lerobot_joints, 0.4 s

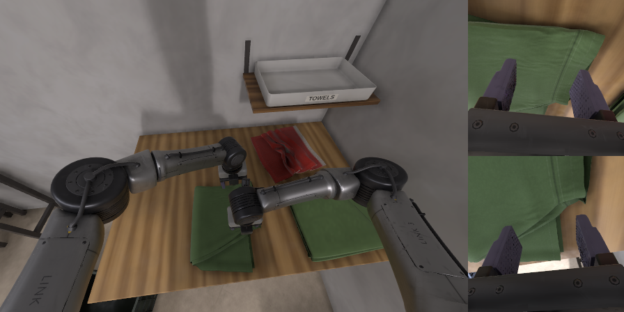R joints 74 30 -94 122 69 -90 98, 387 -77 92, 5 -4 -100, -8 -100 4, 67. L joints 91 1 -112 72 101 -69 -116, 541 -70 92, -5 -3 -100, -8 -100 3, 67. Torso joints 285. Base. Camera 233 -14 666, 59 -11 -80, -19 -98 0
{"right_j1.pos": 74.5, "right_j2.pos": 30.2, "right_j3.pos": -94.1, "right_j4.pos": 122.4, "right_j5.pos": 69.4, "right_j6.pos": -89.8, "right_j7.pos": 97.8, "right_grip.pos": 72, "left_j1.pos": 90.8, "left_j2.pos": 0.9, "left_j3.pos": -112.1, "left_j4.pos": 72.4, "left_j5.pos": 101.3, "left_j6.pos": -68.6, "left_j7.pos": -116.2, "left_grip.pos": 71, "t1.pos": 284.7, "forward.pos": 0.0, "left.pos": 0.0, "turn_left.pos": 0.0}

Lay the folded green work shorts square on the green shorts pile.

{"right_j1.pos": 73.9, "right_j2.pos": 19.9, "right_j3.pos": -93.2, "right_j4.pos": 116.7, "right_j5.pos": 71.3, "right_j6.pos": -92.9, "right_j7.pos": 102.0, "right_grip.pos": 75, "left_j1.pos": 91.4, "left_j2.pos": 8.8, "left_j3.pos": -111.8, "left_j4.pos": 80.2, "left_j5.pos": 98.9, "left_j6.pos": -66.5, "left_j7.pos": -116.1, "left_grip.pos": 75, "t1.pos": 284.6, "forward.pos": 0.1, "left.pos": 0.1, "turn_left.pos": 0.0}
